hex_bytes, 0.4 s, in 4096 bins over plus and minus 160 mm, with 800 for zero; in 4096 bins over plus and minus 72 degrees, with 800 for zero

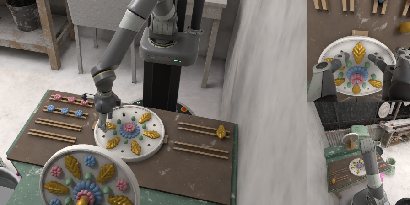R -160 1124 999, 0 100 0, 20 0 98, 54, tips 0 -40 176, 30 108 169, 0 38 178, -30 111 168. Camera 1959, 3 70 71, 100 -4 0

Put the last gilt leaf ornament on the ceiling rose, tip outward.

5D18636278077FF725A6A80081380080084D7C28007F28018008487D0
